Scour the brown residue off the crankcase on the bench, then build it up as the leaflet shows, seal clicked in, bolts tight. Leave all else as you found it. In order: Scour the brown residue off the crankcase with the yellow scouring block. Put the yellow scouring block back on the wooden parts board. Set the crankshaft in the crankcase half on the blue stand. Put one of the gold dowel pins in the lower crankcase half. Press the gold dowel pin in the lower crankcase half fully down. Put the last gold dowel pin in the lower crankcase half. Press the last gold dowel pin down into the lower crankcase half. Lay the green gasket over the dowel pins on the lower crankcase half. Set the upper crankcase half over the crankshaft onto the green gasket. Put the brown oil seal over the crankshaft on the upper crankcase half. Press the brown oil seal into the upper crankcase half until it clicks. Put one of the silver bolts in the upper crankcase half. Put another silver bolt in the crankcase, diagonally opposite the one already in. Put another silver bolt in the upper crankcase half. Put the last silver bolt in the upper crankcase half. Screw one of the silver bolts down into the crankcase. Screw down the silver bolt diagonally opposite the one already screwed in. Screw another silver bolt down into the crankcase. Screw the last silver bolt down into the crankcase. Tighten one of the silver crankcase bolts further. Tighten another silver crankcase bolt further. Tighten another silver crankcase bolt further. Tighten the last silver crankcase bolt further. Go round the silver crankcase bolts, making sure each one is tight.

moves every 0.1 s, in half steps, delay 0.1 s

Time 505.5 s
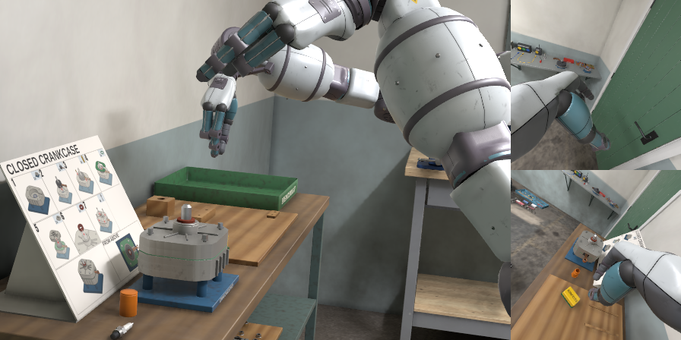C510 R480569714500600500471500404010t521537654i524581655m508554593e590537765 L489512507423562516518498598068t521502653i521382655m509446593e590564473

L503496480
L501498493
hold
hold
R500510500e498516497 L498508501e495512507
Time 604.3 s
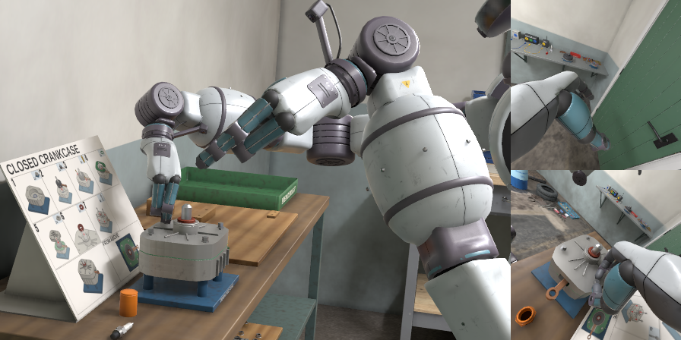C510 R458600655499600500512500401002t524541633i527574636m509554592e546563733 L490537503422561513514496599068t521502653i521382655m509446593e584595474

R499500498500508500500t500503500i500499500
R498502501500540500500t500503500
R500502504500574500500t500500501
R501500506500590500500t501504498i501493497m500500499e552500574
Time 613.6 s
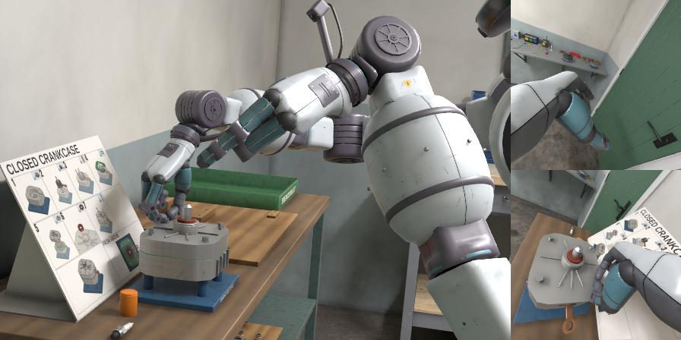C510 R458600656501600501432501426000t524546632i528572635m509554590e558564749 L490537503422561513514496599068t521502653i521382655m509446593e584596474

R502500503499588503500i502487493m500500496
R502500503501590502500t503513494m500500496
R501502502500594500500m500500496
R501502502500604500500e458506445
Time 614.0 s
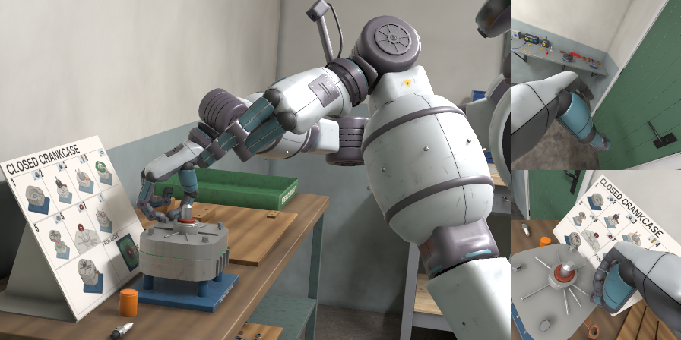C510 R458600656500600500404500471000t524547632i528571635m509554586e558565749 L490537503422561513514496599068t521502653i521382655m509446593e584595474

R501502502501596502500t502508496i501492496
R500502500503560501500t500502499i500499499m500500502
R498502501t500500499i500501500
R498502501502504499500t500499500i500502500
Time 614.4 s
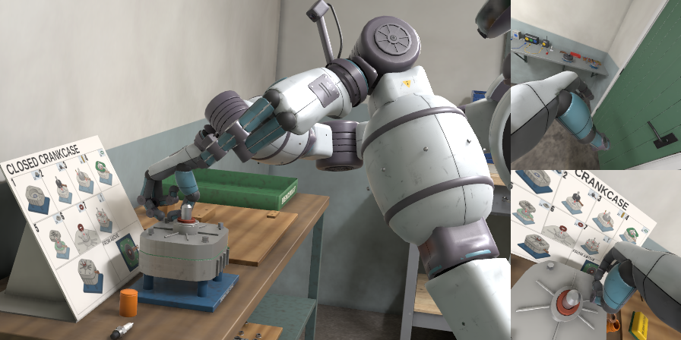C510 R459600656499600499408499538000t524546633i528571635m509554583e551567739 L490537503422561513513496599068t521502653i521382655m509446593e584595474

R499502503502502499500
Rt500499500i500502500
R497502499501486497500t500496500i499504500
R497502499499450498500t500493500i499506500m500500504e523490537
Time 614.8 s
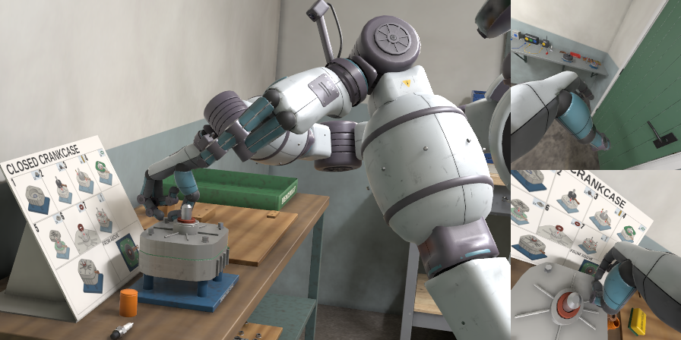C510 R459600657499600500409499541000t524544633i528573635m509554585e550567738 L490537503422561513514496599068t521502653i521382655m509446593e584595474

R498500501500418500500t501492501m500500506
R499498503498402501500t500495501m500500506
R500498500498400501500t500499501i499501501m500500504e535486547
R496498497498406501500t500501500e523472537
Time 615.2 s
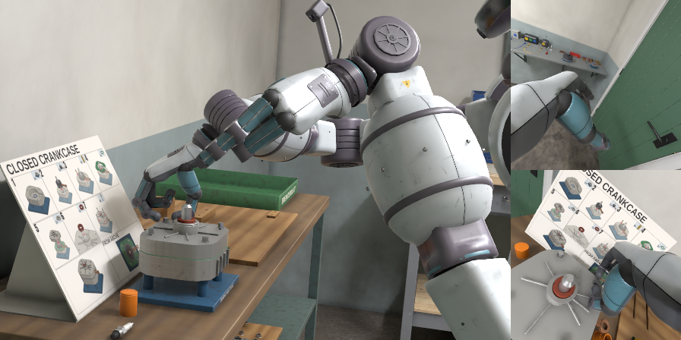C510 R459600657500600501400500495009t524537633i527578635m509554590e556565746 L490537503422561513514496599068t521502653i521382655m509446593e584596474

R496498497497412499500m500500502
R496500497497414499500
R497498499496416500500
R499498498497414499500
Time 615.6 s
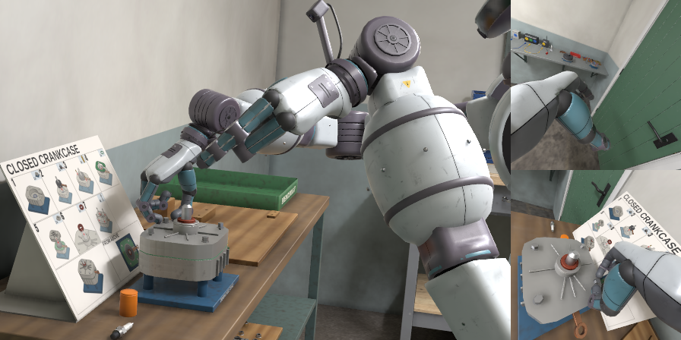C510 R458600656500600502423501437009t524538633i526579636m509554593e558562751 L490537503422561513514496599068t521502653i521382655m509446593e584596474

R498500497497414499500
R499500494499410498500
R499500494499406498500e450494431
R499498494499412498500t500502500i500497500
